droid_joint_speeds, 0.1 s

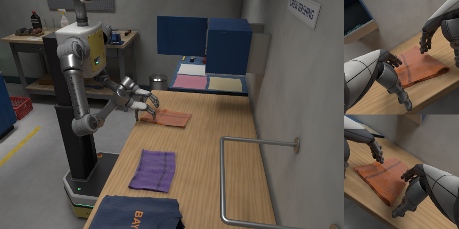R joints 18 36 -81 122 -26 -73 90, 411 -40 840, 19 18 -97, 97 13 21, 99, tips 9 -6 133, 25 109 135, 7 108 135, -12 109 131. L joints -19 18 -45 121 -36 -45 53, 407 88 842, 34 -18 -92, -93 8 -36, 104, tips 8 18 129, 24 -109 135, 7 -108 136, -11 -109 132. Torso joints 825. Base. Camera 808 -1499 1749, -13 85 -51, 99 16 1

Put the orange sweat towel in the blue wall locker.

[0.04, 0.03, 0.09, 0.31, 0.13, -0.20, -0.13, 0.05, 0.000, 0.000, 0.000, 0.000, 0.000, 0.000, 0.000, 0.000, 0.000, 0.000, 0.000, 0.000, 0.31, 0.14, -0.07, 0.42, 0.65, -0.70, -0.28, 0.04, 0.000, 0.000, 0.000, 0.000, 0.000, 0.000, 0.000, 0.000, 0.000, 0.000, 0.000, 0.000, -0.001, 0.000, 0.000, 0.00]
